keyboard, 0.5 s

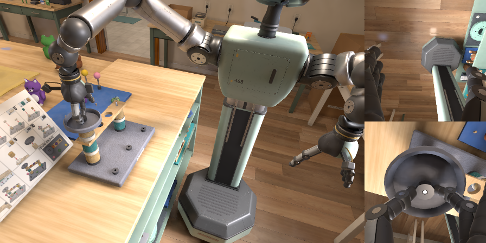R -322 511 628, 1 100 1, -15 -1 99, 23, tips 0 -21 144, 23 94 136, 0 19 146, -23 94 136. L 455 519 439, 0 100 0, -94 0 33, 126, tips 0 76 145, 23 -74 147, 0 -74 147, -23 -74 147. Base. Camera 1611, 4 63 78, 100 -7 0

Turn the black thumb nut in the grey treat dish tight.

R> w1 e55 j1 x15 index 0 -5 3 middle 0 -1 0 ring 0 -5 3
